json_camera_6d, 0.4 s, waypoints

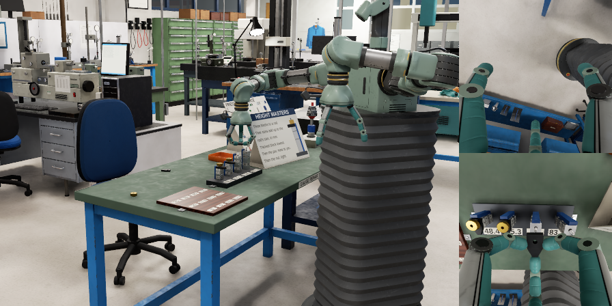R 48 -34 2252, -1 98 22, 88 -9 47, 26, tips 0 -22 132, 18 10 132, -18 10 132. L 304 -49 1528, -1 98 22, -31 -21 93, 142, tips 0 82 147, 71 -41 147, -71 -41 147. Base. Camera 582, 1 -98 -22
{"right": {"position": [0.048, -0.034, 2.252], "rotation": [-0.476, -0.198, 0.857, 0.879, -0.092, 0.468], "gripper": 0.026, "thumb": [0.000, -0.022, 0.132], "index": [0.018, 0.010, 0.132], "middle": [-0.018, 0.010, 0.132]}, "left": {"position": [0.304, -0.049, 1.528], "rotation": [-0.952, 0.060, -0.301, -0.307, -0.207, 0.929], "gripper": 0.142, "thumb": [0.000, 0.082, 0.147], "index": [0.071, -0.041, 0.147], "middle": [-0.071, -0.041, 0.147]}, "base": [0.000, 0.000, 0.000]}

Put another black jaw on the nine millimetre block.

{"right": {"position": [0.048, -0.029, 2.250], "rotation": [-0.476, -0.197, 0.857, 0.879, -0.091, 0.468], "gripper": 0.012, "thumb": [0.000, -0.019, 0.130], "index": [0.014, 0.006, 0.130], "middle": [-0.017, 0.009, 0.131]}, "left": {"position": [0.304, -0.049, 1.528], "rotation": [-0.952, 0.060, -0.301, -0.307, -0.207, 0.929], "gripper": 0.142, "thumb": [0.000, 0.082, 0.147], "index": [0.071, -0.041, 0.147], "middle": [-0.071, -0.041, 0.147]}, "base": [0.000, 0.000, 0.000]}
